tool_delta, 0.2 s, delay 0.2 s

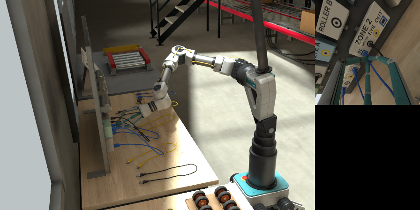R -284 899 1673, -91 34 -21, 34 94 7, 2, tips 0 -5 199, 6 5 200, -8 6 200. Base. Camera 986, -3 43 90, 100 7 0

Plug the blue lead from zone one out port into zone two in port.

R502490518501500500498t500506498i489492496m512491496 B500500500
